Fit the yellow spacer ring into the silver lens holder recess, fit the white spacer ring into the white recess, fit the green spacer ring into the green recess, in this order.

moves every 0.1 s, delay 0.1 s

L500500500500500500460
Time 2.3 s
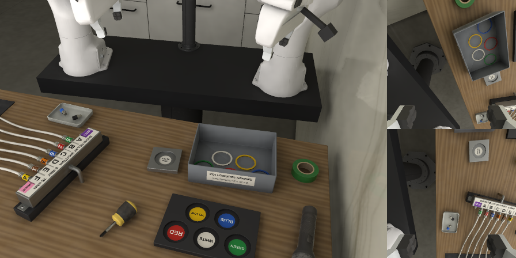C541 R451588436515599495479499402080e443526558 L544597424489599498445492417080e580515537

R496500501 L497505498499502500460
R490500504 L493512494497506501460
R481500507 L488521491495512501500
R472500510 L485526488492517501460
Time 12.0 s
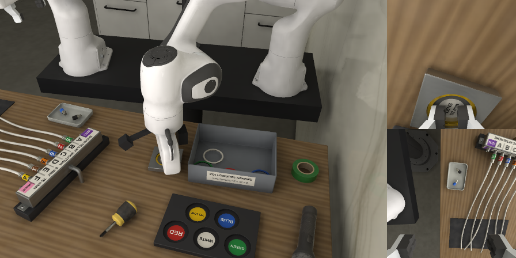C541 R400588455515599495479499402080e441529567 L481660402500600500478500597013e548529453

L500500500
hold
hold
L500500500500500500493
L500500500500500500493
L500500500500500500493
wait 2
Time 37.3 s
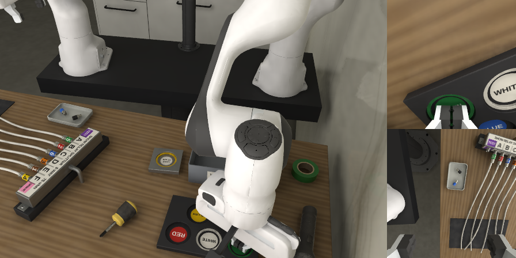C541 R400588455515599495479499402080e441529567 L521660342500600499422501563000e547545438

hold
hold
L500493500
L500483500499500500500
L501472502496500501500
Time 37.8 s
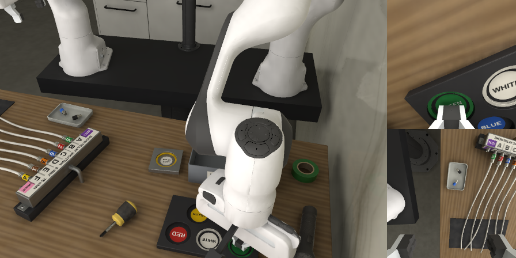C541 R400588455515599495479499402080e441529567 L521658342500600499422501563000e547545439

L502467507493500503500
L504463512489500504500
L505461516486500504500
L506461520486500505500
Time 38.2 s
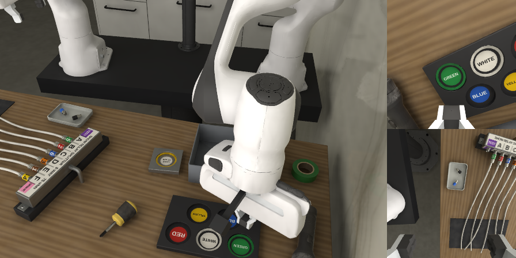C541 R400588455515599496479499402080e441529567 L523643345496599485422506562000e550533447

L506464521486500505500
L507470520488500504500
L505476518492501503500
L504483513495500502500
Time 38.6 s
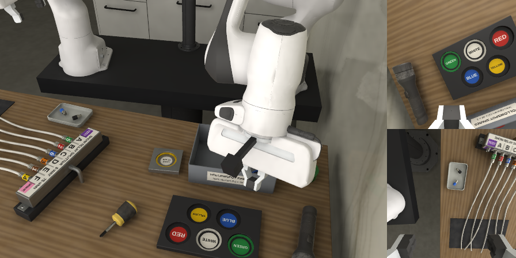C541 R400588455515599496479499402080e441529567 L525627354489593466422513561000e557520462

L503489509497500501500
L502494505
L501497502499500500500
L500499501
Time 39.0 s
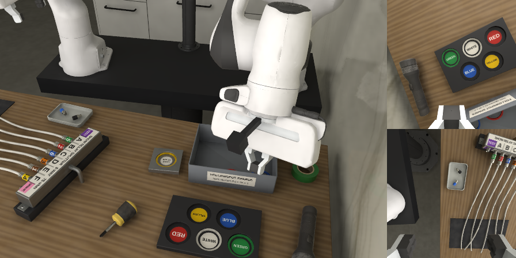C541 R400588455515599495479499402080e441529567 L527623358487591461421515560000e560516468

hold
hold
hold
L500500500501500500540
L500500500500500500540
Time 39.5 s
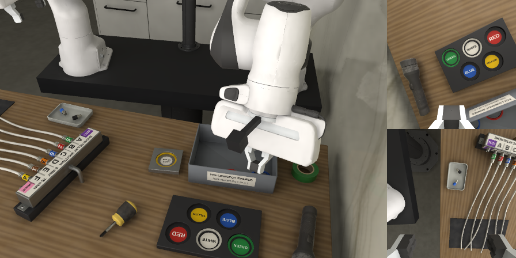C541 R400588455515599495479499402080e441529567 L527623358487591461421515560000e560516468

L500500500500500500540
L500500500500500500540
L500500499500500500540
L500500500500500500540
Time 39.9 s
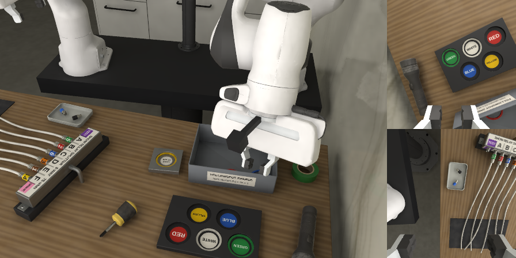C541 R400588455515599495479499402080e441529567 L527623358487591461421515560032e560516468

L500500500500500500540
hold
hold
hold
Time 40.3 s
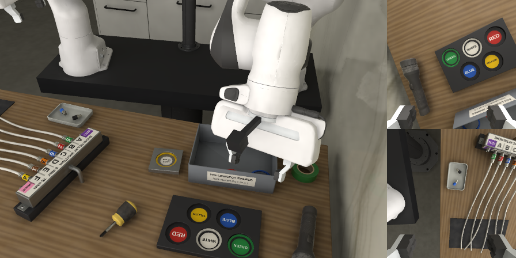C541 R400588455515599495479499402080e441529567 L527623358487591461421515560080e560516468

hold
hold
hold
hold
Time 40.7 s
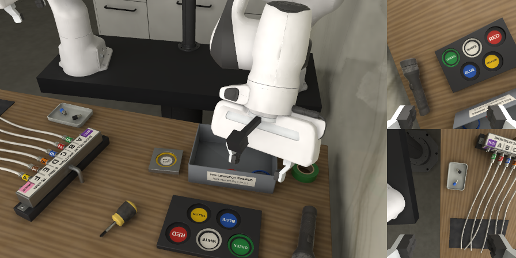C541 R400588455515599495479499402080e441529567 L527623358487591461421515560080e560516468

hold
hold
hold
hold
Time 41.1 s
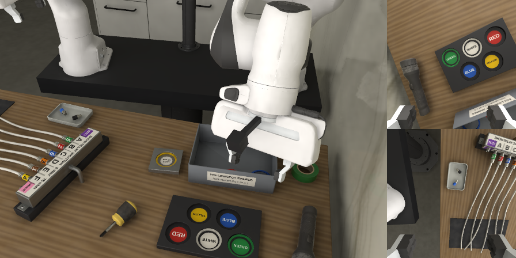C541 R400588455515599495479499402080e441529567 L527623358487591461421515560080e560516468

done
